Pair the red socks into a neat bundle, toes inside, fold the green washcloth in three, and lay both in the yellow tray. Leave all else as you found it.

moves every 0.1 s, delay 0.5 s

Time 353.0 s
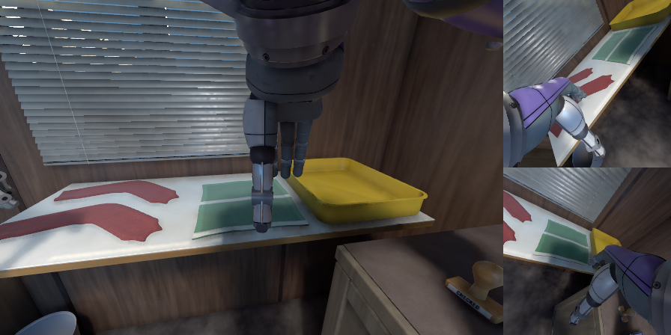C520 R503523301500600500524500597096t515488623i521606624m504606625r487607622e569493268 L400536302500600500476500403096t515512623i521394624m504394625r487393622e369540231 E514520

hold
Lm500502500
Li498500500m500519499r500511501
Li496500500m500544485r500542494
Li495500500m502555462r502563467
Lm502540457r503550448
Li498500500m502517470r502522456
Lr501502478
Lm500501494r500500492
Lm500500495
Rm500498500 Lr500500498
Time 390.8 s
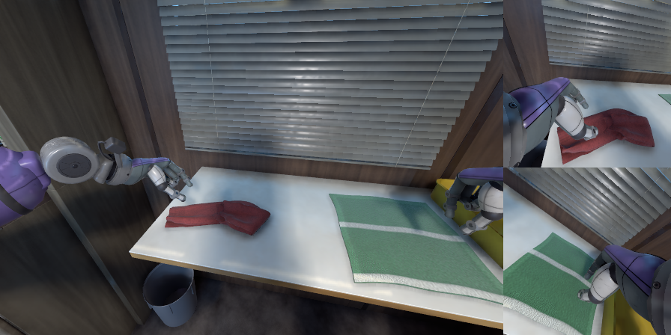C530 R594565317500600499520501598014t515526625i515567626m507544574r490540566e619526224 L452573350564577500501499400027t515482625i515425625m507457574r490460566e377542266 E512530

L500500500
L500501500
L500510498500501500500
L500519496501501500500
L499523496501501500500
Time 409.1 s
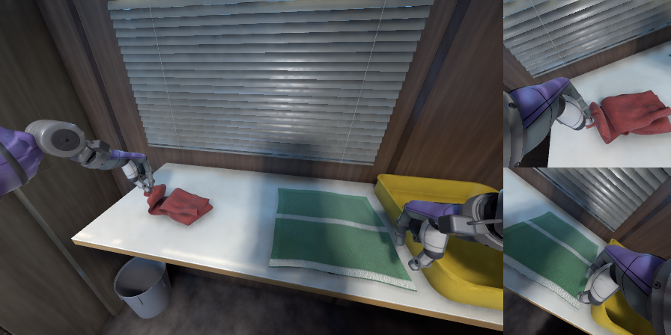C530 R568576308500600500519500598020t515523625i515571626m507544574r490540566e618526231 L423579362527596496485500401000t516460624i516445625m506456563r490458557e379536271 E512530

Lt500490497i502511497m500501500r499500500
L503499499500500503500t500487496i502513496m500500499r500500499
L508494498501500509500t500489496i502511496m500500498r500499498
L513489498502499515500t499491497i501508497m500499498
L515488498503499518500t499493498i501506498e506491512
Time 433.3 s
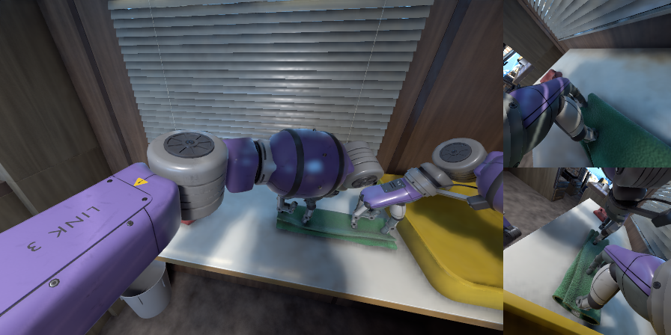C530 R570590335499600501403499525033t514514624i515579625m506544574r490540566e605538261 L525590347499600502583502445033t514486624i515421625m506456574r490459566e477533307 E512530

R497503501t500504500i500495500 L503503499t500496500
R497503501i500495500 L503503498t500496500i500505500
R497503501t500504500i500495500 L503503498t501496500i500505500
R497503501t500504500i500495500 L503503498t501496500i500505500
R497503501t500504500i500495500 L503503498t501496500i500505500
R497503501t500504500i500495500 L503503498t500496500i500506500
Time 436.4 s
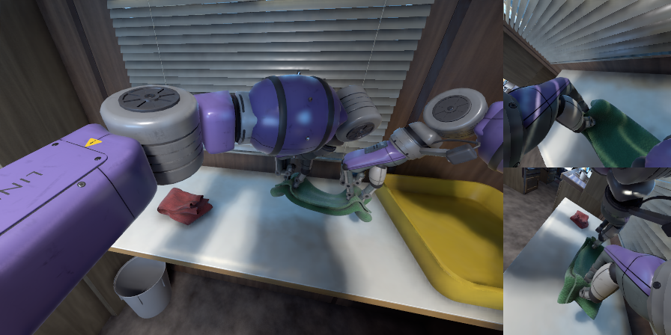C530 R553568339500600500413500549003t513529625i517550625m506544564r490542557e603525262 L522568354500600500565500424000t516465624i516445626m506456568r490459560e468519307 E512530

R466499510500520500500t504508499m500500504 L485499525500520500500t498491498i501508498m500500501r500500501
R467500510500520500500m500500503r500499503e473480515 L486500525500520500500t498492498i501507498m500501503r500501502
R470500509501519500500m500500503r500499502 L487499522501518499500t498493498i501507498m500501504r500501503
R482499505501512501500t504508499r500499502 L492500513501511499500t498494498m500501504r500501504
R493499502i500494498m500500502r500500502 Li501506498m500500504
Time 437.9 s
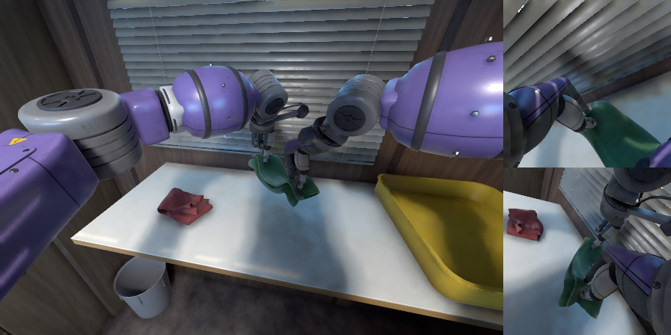C530 R522564348500600500462500593004t510529626i517552626m506543572r490541564e585508273 L507564380500600501504501400002t517467625i516443626m506456571r490459563e446521310 E512530

Li501506498 B504501481
L500500501 B507501467
B510500453
B512500442
B514501432
B515501427
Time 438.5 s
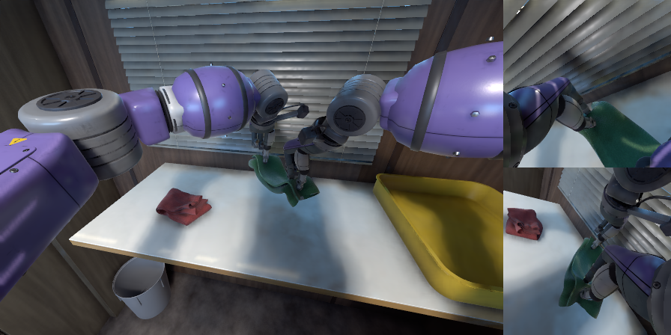C530 R522564348500600500462500593004t510529626i517552626m506543573r490541565e585508273 L507564380500600501504501400002t516467626i516444627m506456573r490460565e445521310 E512530

B516501422
B516501422
B516501422
B514500428
B513500433
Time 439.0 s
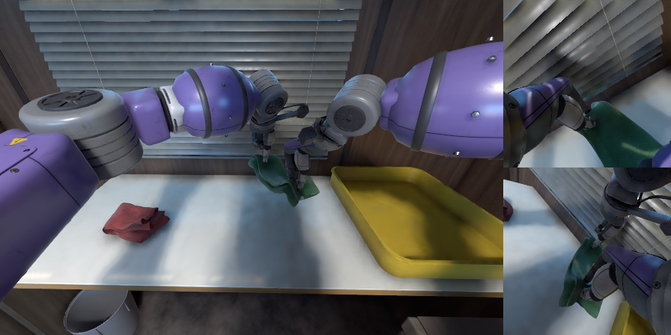C530 R522564348500600500462500593004t510529626i517551626m506543573r490541565e585508273 L507564380500600501504501400002t517466626i516444627m506456573r490460565e446521310 E512530

B511500444
B509501455
B507501466
B504501481
hold
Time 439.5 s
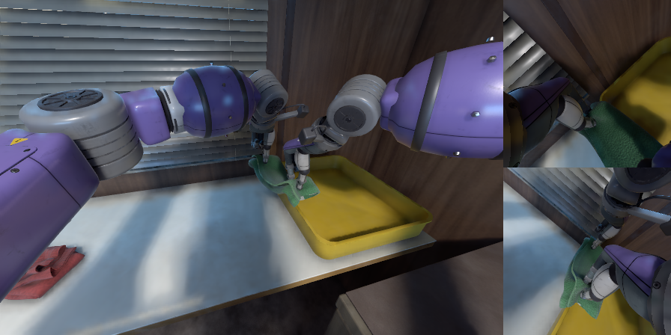C530 R522564348500600500462500593004t510529626i517551625m506543573r490541565e584508274 L507564380500600501504501400002t517466626i516444627m506456573r490460565e444521308 E512530

hold
hold
hold
hold
hold
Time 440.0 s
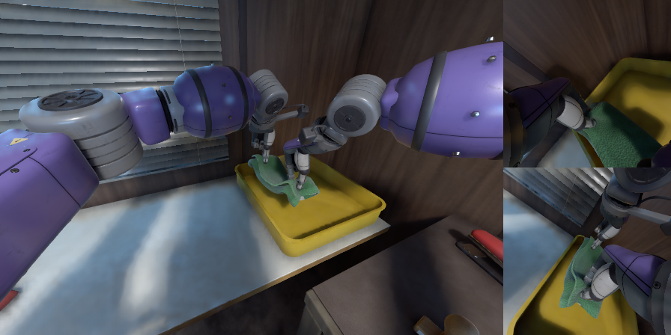C530 R522564348500600500462500593004t510529626i517551625m506543573r490541565e585508273 L507564380500600501504501400001t517466626i516444626m506456573r490460565e446521310 E512530

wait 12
R501510501 L501510501
R502521501 L502521501
R502528501 L503528502499501500500
R502527502 L503527502
R502526501 L502525502
R501525500500501500500e499509504 L501525501
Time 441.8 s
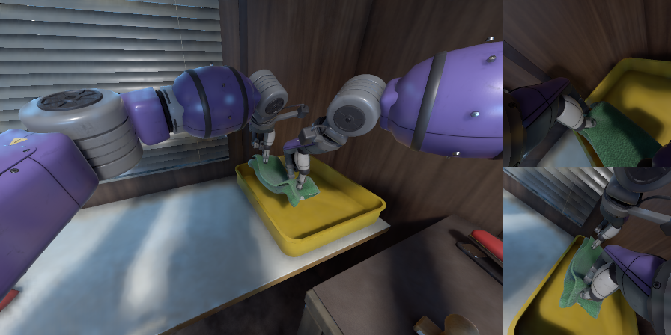C530 R522564348500600500462500593004t510529626i517551625m506543573r490541565e585508273 L507564380500600501504501400001t517466626i516444626m506456573r490460565e446521310 E512530

R501524500e499507503 L500524502
R501521499e498507504 L500522502
R501520499 L500520502
R501517499 L500517501
R500514499 L500514501
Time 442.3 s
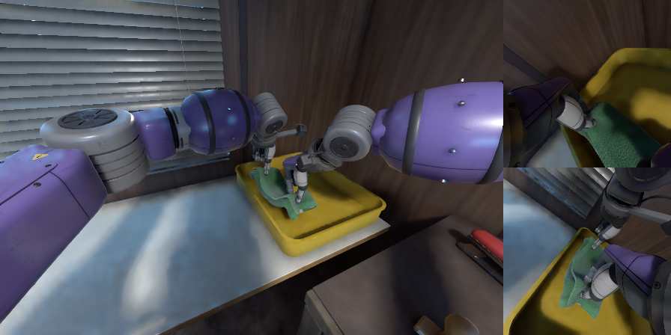C530 R523576348500600500462500593004t510529626i517551625m506543573r490541565e586514275 L508576381500600500503500400001t517466626i516444626m506456573r490460565e447527311 E512530

R500511499 L500511501
R500508499 L500507501
hold
hold
hold
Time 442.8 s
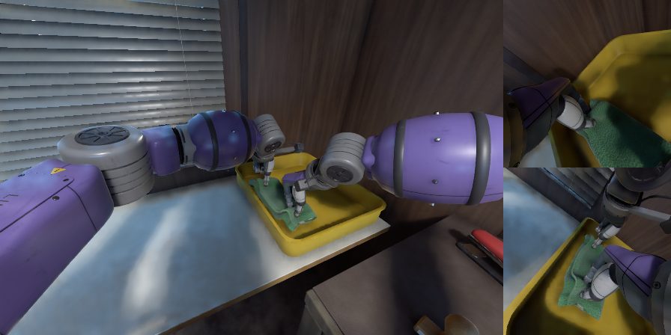C530 R524587348500600500463500593004t510529626i517551625m506543573r490541565e586518276 L508587381500600500503500400001t517466626i516444626m506456573r490460565e448533312 E512530

R501503498t505505499i500499500 L500503502t498497499i500502500
R502503497t505495500i499513502m500500501 L500503504t498508500i499489501m500500501r500500501e502497499
R502503496t504484499i498529501r500499501 L500503504t498520499i499475500
R502503496t504481499i499530500m500500501 L499502504t499523499i500474499m500500502
R502503496t502481499i499529496m500500501 L500503504t499522498i500474495m500500501
R502503497t502486499i500522495 L500503505t500517498i500480495
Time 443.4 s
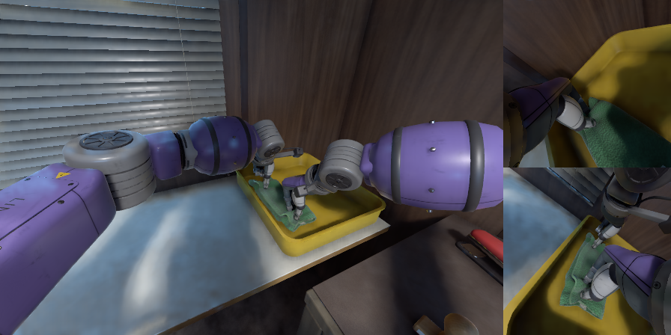C530 R524589348500600501463499593004t510529626i517551625m506543573r490541565e586519277 L508589382500600500503500400001t517466626i516444626m506456573r490460565e448535312 E512530

R502502497t501488499i500517496 L500502504t500513498i500485496
R502502496t501491499 L500501504t500509499i500496500
R502501496 L501500504i500504502
R502501496i500502501 L500500504t500501500i500507503
R502500497t499506501i500488503 L500500504t500498501
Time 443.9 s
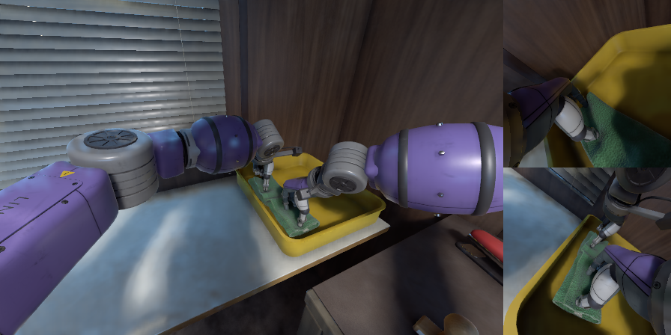C530 R524589346500600500463500593036t515511624i515582625m506543574r490540566e588519276 L508589384500600500503500400037t515489624i515417625m506456574r490460566e449534312 E512530

R501499497t500518500i501476502m500500498r500501498 L500499504t501496501
R501491498t501530498i502465498m500500497r500500497 L500491503t501487501i501513500m500500499r500500499
R500482499t502532495i503467494m500500497r500500497 L500482501t502471499i502527497m500500497r500500497
R500473500t501520496i502480495m500500497r500500497e500485495 L499472500t502461494i503536491
R501468499t500507499i500494500m500500497r500500497e500481493 L498468498t500506500i499487500m500500501r500500502
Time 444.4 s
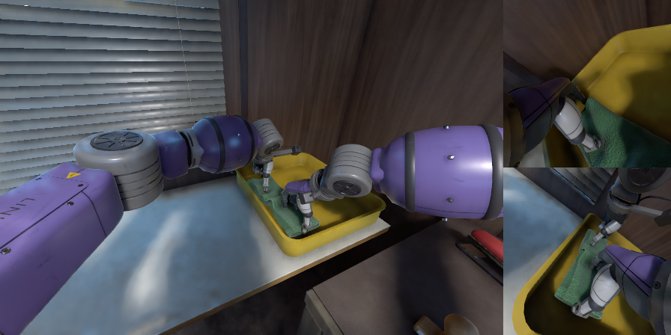C530 R525590344500600500463500593053t516502623i515595623m506543574r490540566e589519274 L508589386500600500503500400050t515500623i515413625m506456574r490460566e451535312 E512530

R505465498500501500500t499501500i499499501m500500497r500500497 L491466493
R509465496500503500500t499499501i499500501m500500497r500501497 L483466488500499500500
R514469495500504500500i499500501m500500497r500501497 L473469481500498500500t499509500
R518472493500506500500t500499501i500501501m500500497 L465472475499497500500e455480492
R521477492499507500500i500500501m500501499r500501500 L459477471499497500500
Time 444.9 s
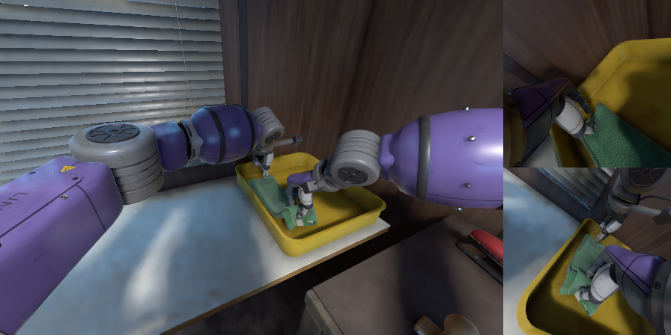C530 R526581343500600500463500593004t517532622i517558622m506544570r490540562e590515273 L508581387500600500503500400002t516467622i518445621m506456572r490459563e452532312 E512530

R523479491499507500500m500500501r500500502 L455479468499496500500
R524481491500507500500m500500503r500500503e515501484 L450483465499496500500
R523484491500507500500m500500504r500499503e515504485 L447486463499496500500
R521490492500506500500m500500504r500499503e513507488 L446491462499496501500
R520493493500506500500t500500501i499500500e511508490 L445496461499496501500
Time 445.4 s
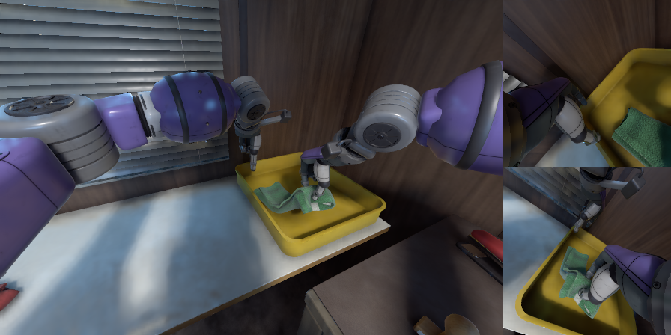C530 R532565340500600501470499595008t515529623i516561624m507544565r490541558e593508266 L496565378500600500506500400042t515492624i515415625m506456574r490459566e437522310 E512530

R519496493499506499500m500500502r500500502 L444500460499495500500
R518497494499506499500 L445501461499495500500
R517497494500505500500t500501500i500499500m500500502r500500502 L444502461499496500500
R517497493500505500500t500496500i500507501m499500502r500500503e510507489 L445502461499496500500
R518497493500505500500t500491500i500513501m499500502e510510490 L445501461499496500500
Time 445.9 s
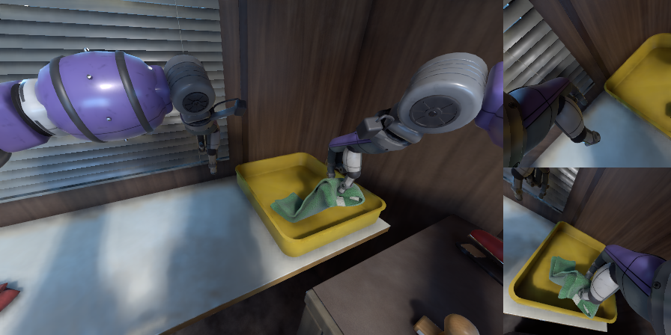C530 R544557336499600501481499598009t515529624i516561625m507544570r490540562e601508258 L470558360500600501513501401042t515492624i515414625m506456574r490459566e409519300 E512530

R518497494500506500500t500486500i500517500m500500502e509508490 L445501462499496501500
R518497494500506500500t500483500i500517500 L445502462499496501500
R517497493500505500500m500500501 L445502461499495500500
R517497493500505500500 L446501461499495500500
R517497493500505500500 L447501462499496500500
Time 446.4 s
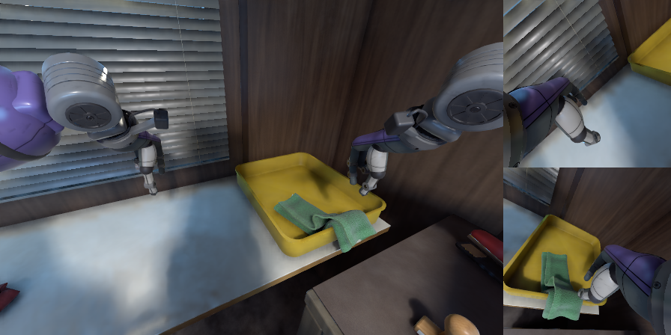C530 R553556332500600500491500600013t515527625i515565626m506544573r490540565e606511252 L441558340501600501521501402042t515492624i515414625m506456574r490459566e385525278 E512530

R517498494500505499500 L449504464499496500500
R516498495500505499500 L449507464499496500500
R515498495499505500500 L450510465499496501500e506526446
R513498494499504500500e505508493 L453513467499496501500e510525450
R511499495500503500500 L459515471500497500500e513521457
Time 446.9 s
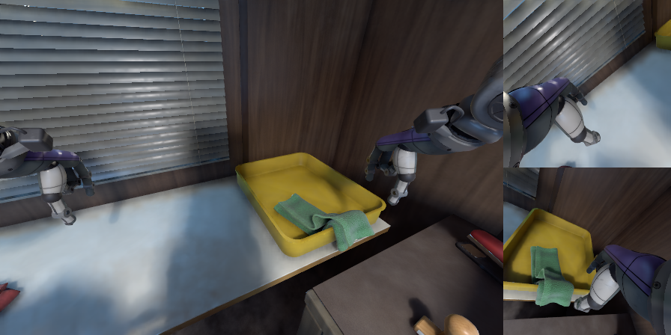C530 R562554329500600500501500600041t515508625i515584626m506544574r490541566e610514247 L413559320500600501528501404042t515492624i515414625m506456574r490459566e371536248 E512530

R511500496500503500500 L461516473500497500500e514518460
R509500497500503500500 L466515476500497500500e514515468
R509500497500503500500 L469514478e513511474
R507499498500502500500 L475512482499498500500e511510479
R506500498500502500500 L478511484
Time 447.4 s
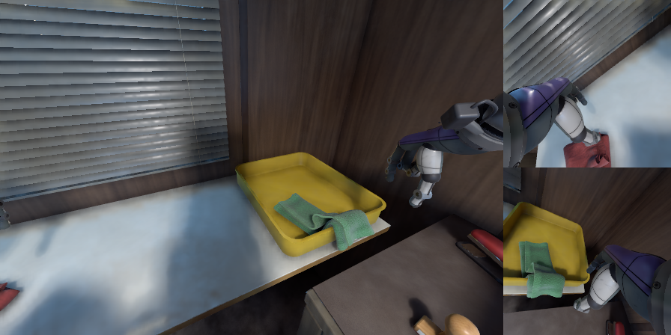C530 R570553326500600500509500600041t515508625i515585626m506544574r490541566e613516242 L388563302500600500535500406042t515492624i515414625m506456574r490459566e372549219 E512530

R503499499 L487505491500499501500
hold
L500500500
hold
hold
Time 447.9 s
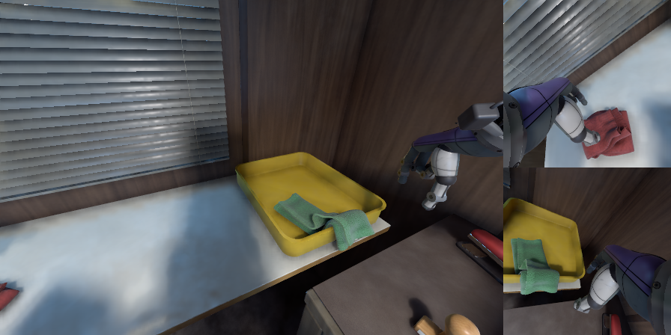C530 R574553324500600500514500599041t515508625i515585626m506544574r490541566e614518239 L372570290500600500538500408042t515492624i515414625m506456574r490459566e379556202 E512530

hold
R489502508500494500500t500502500i500499500
R478503515500488500500t500504500i500497500
R471505519500484499500
R470505520500484500500t500504500i500497500
R470505521500483500500t500503500i500497500
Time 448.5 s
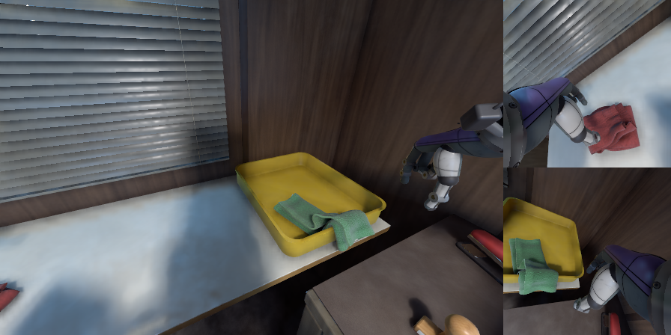C530 R575553324500600500514500599041t515508625i515585626m506544574r490541566e614518238 L370571289500600500539500408042t515492624i515414625m506456574r490459566e380557200 E512530

R469504522500483500500t500503499i500496499e485497526
R468505522500482500500t501518497i501482497m500500497r500500498e484499526
R467507521500482500500t500503500i500496500m500500499r500499500e483501526
R467510521500483500500t499496501i499505501m500500501r500500501e482504526
R467511522501483500500t499491501i499510501m500500502r500500501e480505527
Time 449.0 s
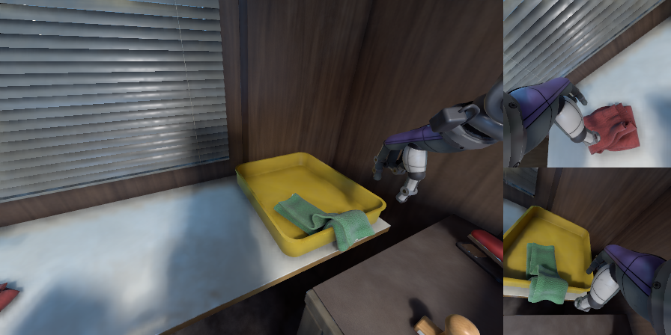C530 R565554331500600500495500600036t515512625i516582626m506544574r490541566e611517247 L370571289500600500539500408042t515492624i515414625m506456574r490459566e380557200 E512530

R469516521500484501500
R472519519500487501500
R477522516500490500500
R481521513501492500500
R485519510501493500500
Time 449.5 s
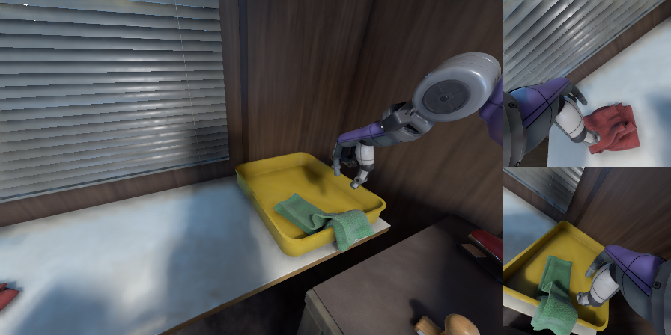C530 R548557342501600500464501593025t515519624i516574626m506543573r490540566e602517261 L370571289499600500539500408042t515492624i515414625m506456574r490459566e380557200 E512530

R488516508501495500500
R493509505
R498503502500499500500
hold
hold
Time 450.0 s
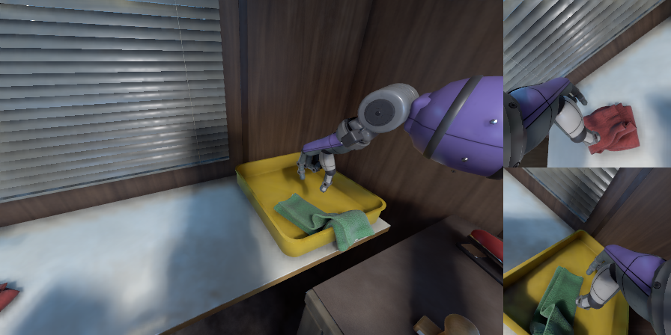C530 R535566351500600499445501584032t515514624i515579625m506543574r490540566e592523273 L370571289499600500539500408042t515492624i515414625m506456574r490459566e380557200 E512530

R499512500
R498523500501500501500e502510500
R498529500e501511501
R498527500501501501500e501509500
R499524500
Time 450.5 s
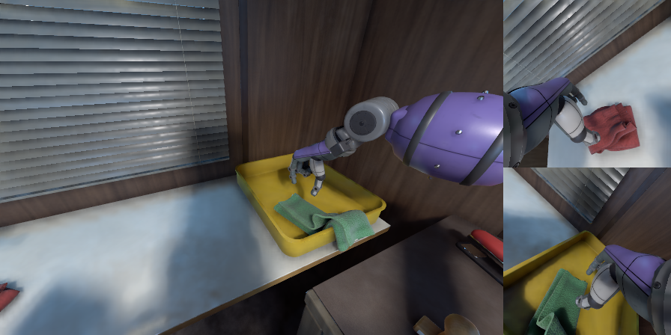C530 R531572354500600500440500580032t515514624i515579625m506543574r490540566e590526275 L370571289500600500539500408042t515492624i515414625m506456574r490459566e380557200 E512530

R500521500
R500518500
R500514500
R500508500
hold
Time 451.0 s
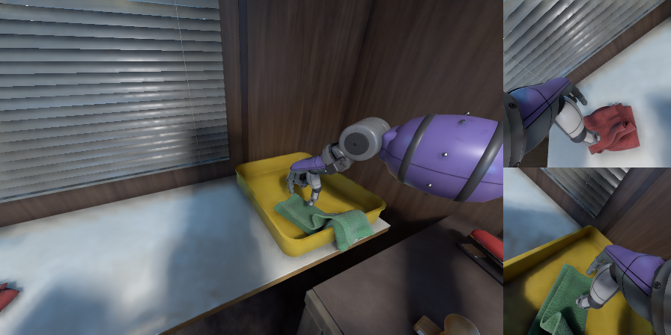C530 R530582354499600501440499580032t515514624i515579625m506543574r490540566e590530276 L370571289500600500539500408042t515492624i515414625m506456574r490459566e380557200 E512530

hold
Rt500504500i500497500
R500502500t500506500i500495500
hold
Ri500495500
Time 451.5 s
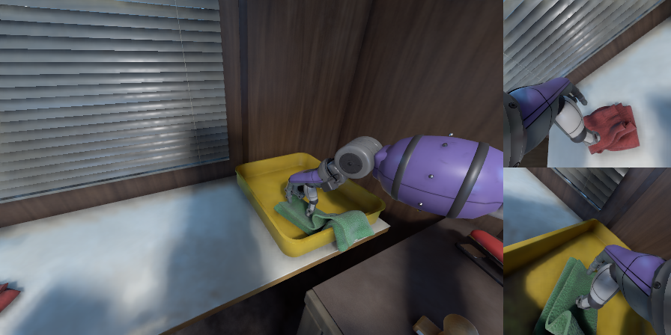C530 R530590354499600501441498581032t515514624i515579625m506543574r490540566e590534276 L370572289500600500539500408042t515492624i515414625m506456574r490459566e380558200 E512530

Rt500504500i500495500
Ri500495500
Rt500504500i500495500
Rt501504500i500494500
Rt501505500i500494500
Ri500494500
Rt500505500i500493500
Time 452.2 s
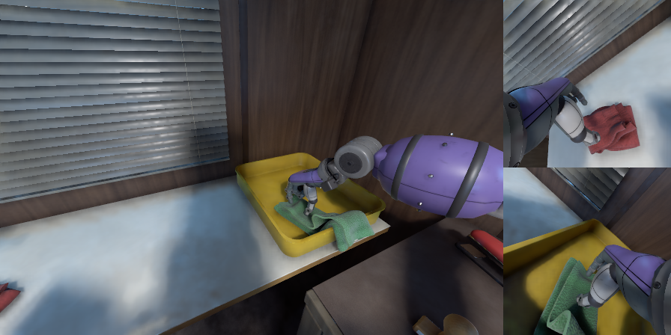C530 R530589354499600501441498581026t514518624i515574625m506543574r490540566e590534276 L370572289500600500539500408042t515492624i515414625m506456574r490459566e380558200 E512530

Rt500505500i500493500
Rt500505500i501492500
Rt500506500i501492500
Rt500506499i501492499
Rt500507500
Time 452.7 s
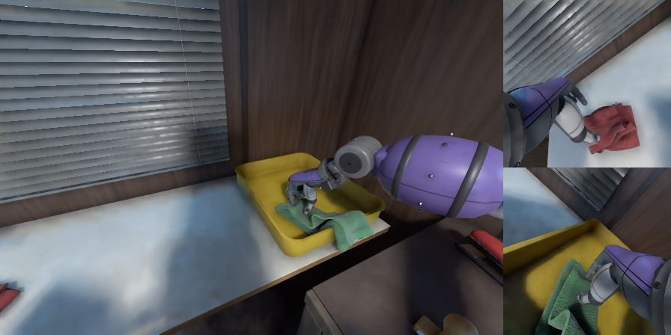C530 R530589354499600501441498581019t515522625i515568626m506543574r490540566e590534276 L370572289500600500539500408042t515492624i515414625m506456574r490459566e380558200 E512530

hold
Rt500507499
Rt502519494i504480493m500500499r500500499
R500502500t504534486i507465483m500500497r500500497
R497498502499502500500t506543477i509457472
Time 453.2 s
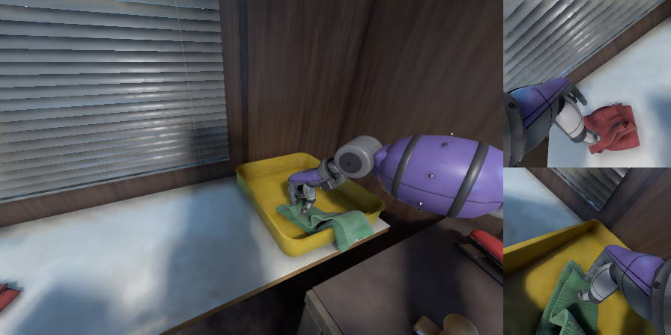C530 R530589354499600501441498581011t515527625i515561627m506543574r490540566e590534276 L370572289500600500539500408042t515492624i515414625m506456574r490459566e380558200 E512530

R493494505499504499500m500500497r500500497
R488492509499506499500t505541478m500500497r500500497
R485492512499506500500t505539480i508461476m500500497
R484494514500507500500t505536483i508463479m500500497r500500497
R483496516500508500500t504532485i507466482m500500497
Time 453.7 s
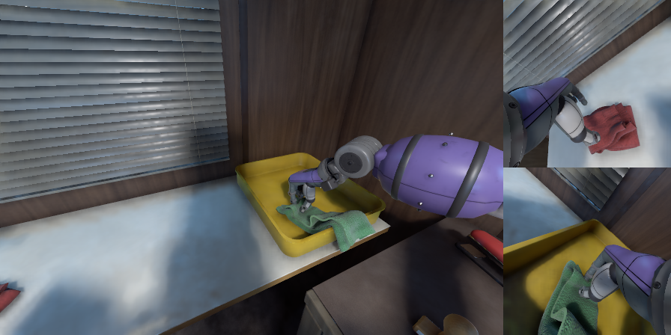C530 R530589354499600501441498581002t516532624i517555626m506544573r490540565e590534276 L370572289500600500539500408042t515492624i515414625m506456574r490459566e380558200 E512530

R482498517500508500500t504528489i506470486m500500497r500501497
R482499518500508499500t503523492i505476490m500500497r500501497
R483500519500508499500t502518495i503481493m500500497e473496512
R484501520501508500500t502516496i503485495r500501498
R486502520501507500500t501513497i500488496m500501498
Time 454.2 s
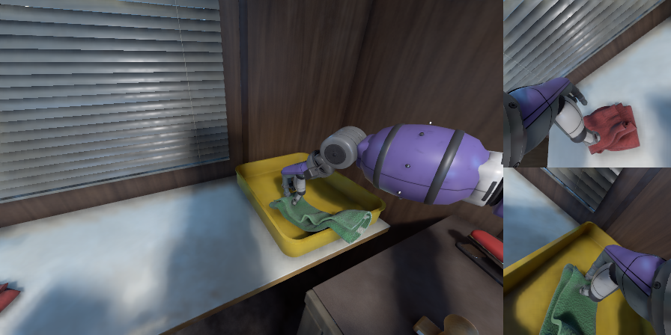C530 R524586359500600500449500586001t515533624i516555626m506544568r490540560e584532280 L370572289500600500539500408042t515492624i515414625m506456574r490459566e380558200 E512530

R487502521501507500500t499511497i495490496m500501499r500501500
R489503521500506500500t501510498i499491497m500501501r500500502
R492503519500505500500i501492498m500500503r500500503
R494503517500504500500t503509498i501493498m500499504r500499503
R494502514501504500500t503508498m500499504r500499503
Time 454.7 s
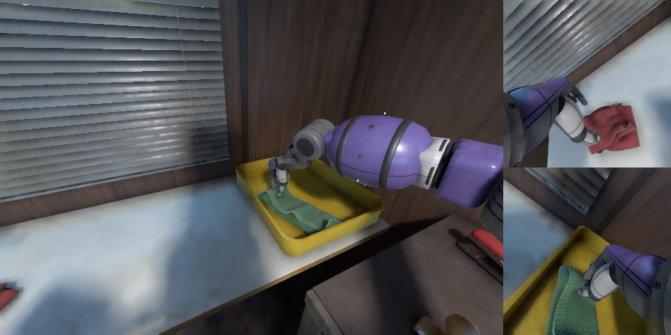C530 R515585368500600499462500592003t516531625i522554627m506544564r490542556e570530287 L370571289499600500539500408042t515492624i515414625m506456574r490459566e380557200 E512530

R496502508m500499504r500499503
Ri501495498m500500503r500499503
Rt503508499m500500503
Rr500500502
R500500501m500500502r500500502
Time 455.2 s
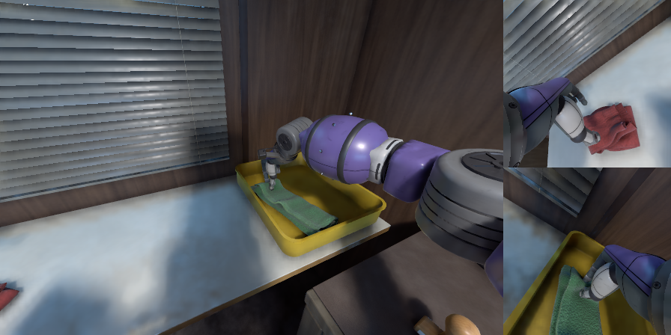C530 R510586378500600499471501596004t512530626i517554626m506544566r490542559e556533291 L370571289499600500539500408042t515492624i515414625m506456574r490459566e380557200 E512530

R500501501i500497499
R500505503500495500500t502503499i499504501m500500501r500500501
R501508504500491500500t502492499i498519501m500500502r500500502
R501507504500493500500t502485498i498528500m500500502
R500504503t502484499i499526498m500500502
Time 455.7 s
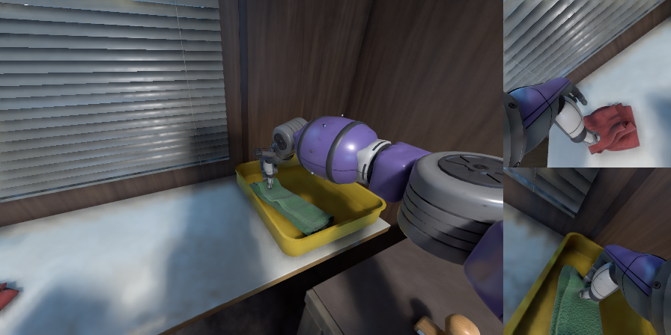C530 R509587380500600500473500596005t512528626i517552626m506544571r490541563e552534292 L370571289500600500539500408042t515492624i515414625m506456574r490459566e380557200 E512530

Rt501486499i500521497
R499502502t501490499i500514497
Rt501492499
R499502501i500505499
R499501502t500501501i500498501
